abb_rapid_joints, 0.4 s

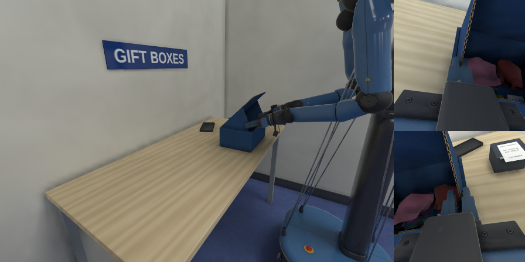R joints -21 -22 98 -70 -23 78, 475 -148 163, 94 -2 -35, -3 -100 -2, 14. L joints -23 -21 97 -69 -23 76, 480 133 164, 94 0 -35, 0 -100 1, 2. Torso joints 840. Base. Camera 156 1139 471, 53 -79 -31, -83 -55 -4
T_ROB_R: MoveAbsJ [-21.3,-21.6,97.8,-69.5,-22.6,77.5], vmax, fine, tool0;
T_ROB_R: g_MoveTo 13.6;
T_ROB_L: MoveAbsJ [-23.3,-20.6,97.3,-68.6,-23.2,76.3], vmax, fine, tool0;
T_ROB_L: g_MoveTo 2.3;
Set_torso [840.3];
Set_base [0.0,0.0,0.0];

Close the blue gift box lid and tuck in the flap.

T_ROB_R: MoveAbsJ [-22.7,-23.7,100.0,-69.4,-24.1,77.9], vmax, fine, tool0;
T_ROB_R: g_MoveTo 16.3;
T_ROB_L: MoveAbsJ [-23.4,-20.6,97.5,-67.4,-23.5,75.3], vmax, fine, tool0;
T_ROB_L: g_MoveTo 4.4;
Set_base [0.1,0.0,0.0];
